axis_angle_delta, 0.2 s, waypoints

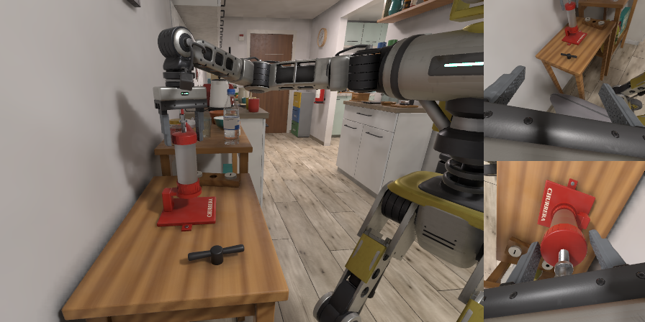R 481 -377 970, 0 -1 -100, 99 15 0, 71. L 349 227 1117, 28 -85 -45, -91 -10 -40, 110. Base. Camera 609 168 1100, -44 -83 -33, -88 47 0

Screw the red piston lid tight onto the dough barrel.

right position: 0.0 0.0 0.0; rotation: 0.00 0.00 1.00 15.8; gripper: 5.1
base: 0.0 0.0 0.0
